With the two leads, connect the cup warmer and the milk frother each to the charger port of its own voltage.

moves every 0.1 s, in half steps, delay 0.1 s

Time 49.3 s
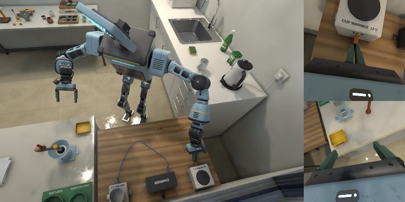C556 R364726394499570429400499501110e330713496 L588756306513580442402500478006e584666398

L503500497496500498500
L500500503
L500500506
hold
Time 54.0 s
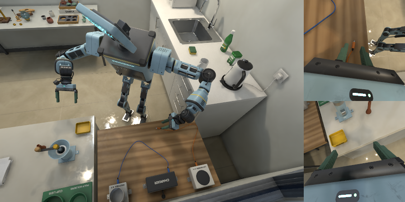C556 R364727393499570429400499501110e330713496 L534748364435576502504500600036e605680426

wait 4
L499502499
hold
L499500499
hold
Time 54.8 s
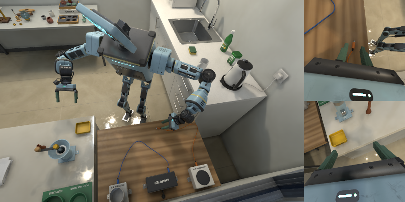C556 R364727393499570429400499501110e330713496 L534748364435576503504500600036e604680426

hold
L493516501500500500497
L483532502
L479544501500498500494
L479548501
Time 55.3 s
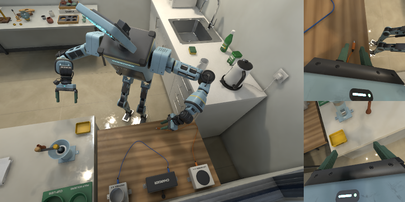C556 R364727393499570429400499501110e330713496 L532752364435576503504500600033e604683425

L486540502
L496526501
L500514500
hold
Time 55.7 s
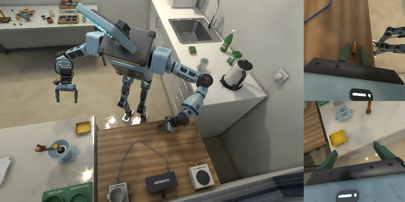C556 R364727393499570429400499501110e330713496 L529760364435576502503500600028e603690424

hold
L500500500500500500494
hold
hold
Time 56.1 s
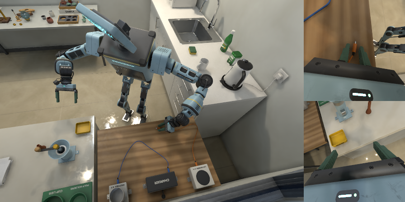C556 R364727393499570429400499501110e330713496 L529761364435576502503500600024e603690424

hold
L499500501500500500478
hold
L500500500
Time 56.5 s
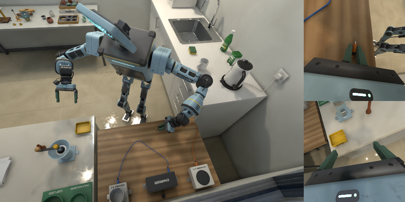C556 R364727393499570429400499501110e330713496 L529761364435576502503500600012e603690424

hold
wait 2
L499480493500496500500
L496460484500492500500
L492448471500482500500
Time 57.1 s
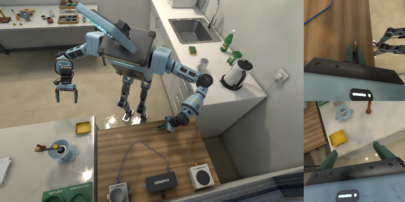C556 R364727393499570429400499501110e330713496 L528758363435576501501500600011e603689424

L488446461499472501500
L487462457500466500500
L487482454500462500500
L489494456500462500500
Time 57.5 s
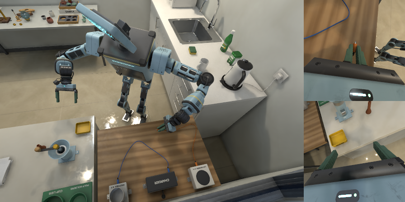C556 R364727393499570429400499501110e330713496 L526748355437576487479500598011e603686424

L490494457500462500500
L490494457500462500500
L490494457499460501500
L490496457499460501500
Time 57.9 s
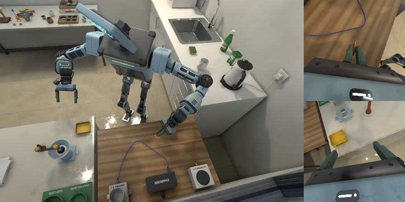C556 R364727393499570429400499501110e330713496 L524747345443576469452500588011e602690422

L490496457500460500500
L490498457501462499500
L491498456500462500500
L493500457500460500500
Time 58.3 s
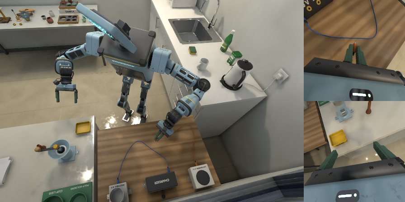C556 R364727393499570429400499501110e330713496 L522746336455576454429500570011e599696418

L493500457500460500500
L493502457500460500500
L493504457500460500500e463538469
L491504459500462500500e458536468
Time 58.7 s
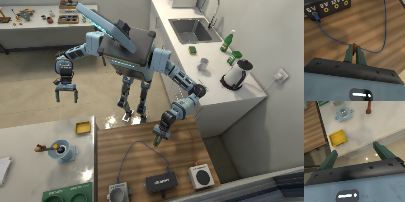C556 R364727393499570429400499501110e330713496 L521747326470576443411500545011e593706413

L491504459500462500500e454538466
L493506460500462500500
L493506457500460500500
L493506457500460500500
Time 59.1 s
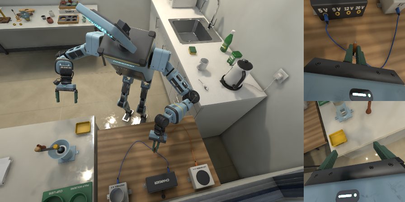C556 R364727393499570429400499501110e330714496 L519748317488576436402499518011e583714405

L493510457500462500500
L497518445500464500500
L502526432499468499500
L506526439499476499500
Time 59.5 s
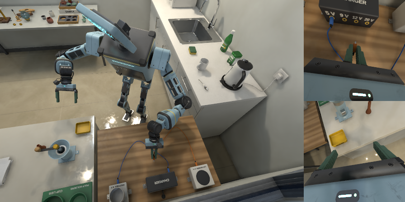C556 R364727393499570429400499501110e330713496 L518751305506576436401499489011e570720397

L505520456500484500500
L503510477
hold
hold
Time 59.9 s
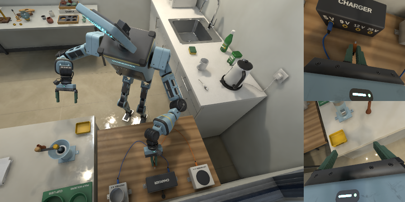C556 R364727393499570429400499501110e330713496 L519754297513576437402500479011e560721392

hold
L502502484500498500500
L504502466500496500500
L504502460
L505500465e484480483
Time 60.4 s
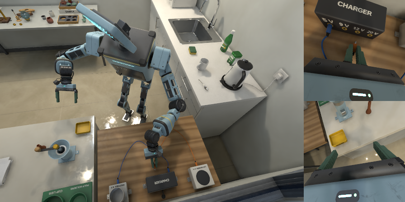C556 R364727393499570429400499501110e330713496 L520755294514576437402500478011e558721390

L504500472e491478484
L505498479e495482489
L505500485
L505496485
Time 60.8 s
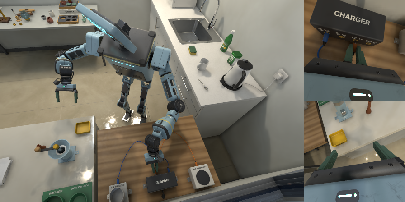C556 R364727393499571429400499501110e330713496 L521755288514576437403500478011e555717387

L506498480
L506500478
L508500473
L509500475
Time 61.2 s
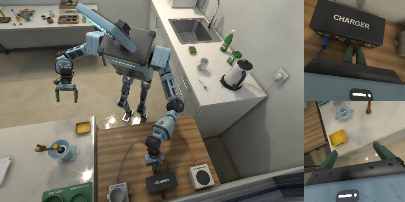C556 R364726393499570429400499501110e330713496 L522755285514577438402500478011e553716386

hold
hold
hold
L506498483
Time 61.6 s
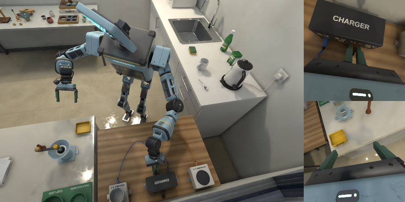C556 R364726394499570429400499501110e330713496 L522755285514578439402500478011e552715385

L505498490
L500498497
L500498503
L498498504
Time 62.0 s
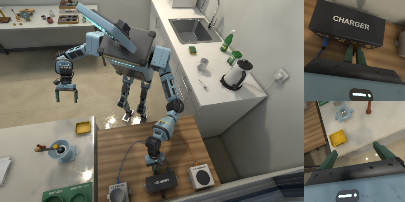C556 R364727393499570429400499501110e330713496 L522755285514577438402500478011e553716386

hold
hold
L499498501
hold
L500498503
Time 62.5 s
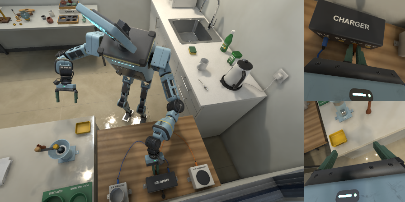C556 R364727393499570429400499501110e330713496 L522755285514576437402500478011e554716386

hold
L500498503500500500516
hold
hold
hold
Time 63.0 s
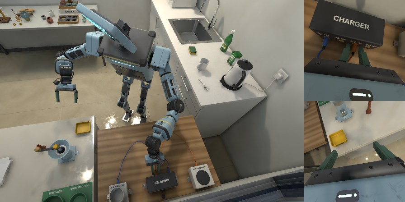C556 R364727393499570429400499501110e330713496 L522754286514576437402500478027e554716386

L500496503
L497482511
L495464524500500500509
L493446537
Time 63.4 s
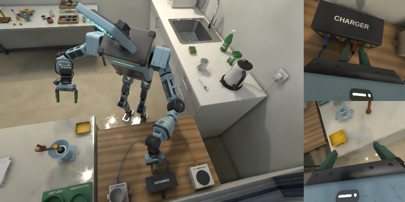C556 R364727393499570429400499501110e330713496 L521753287514576437402500478027e555716387

L490436551500500500532
L488434561
L488436566500500500540
L488440563501500499533
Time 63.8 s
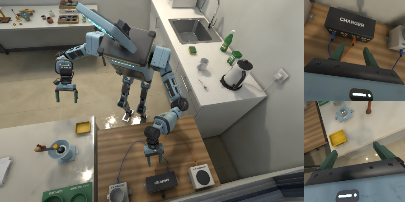C556 R364727393499570429400499501110e330713496 L519740297514576436402500478065e562713388

L491448555501500499531
L492462541
L495478524
L498490510
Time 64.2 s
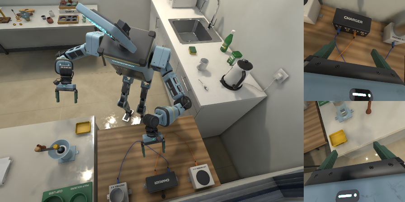C556 R364727393499570429400499501110e330713496 L517728309514576436402500478110e566711390

hold
hold
hold
hold
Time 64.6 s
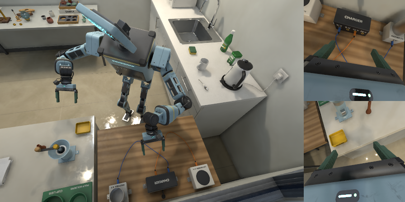C556 R364727393499570429400499501110e330713496 L516727310514576437402500478110e566711390

hold
hold
hold
hold
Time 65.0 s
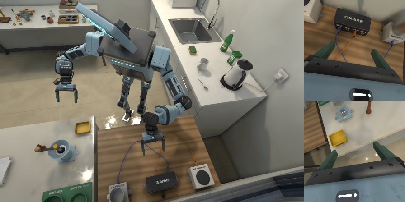C556 R364727393499570429400499501110e330713496 L516727310514576437402500478110e566711390

hold
hold
hold
hold
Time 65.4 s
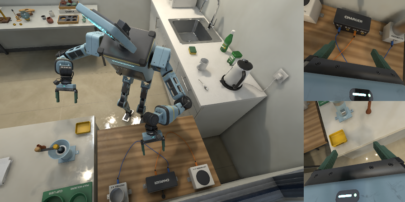C556 R364727393499570429400499501110e330713496 L516727310514576437402500478110e566711390

done
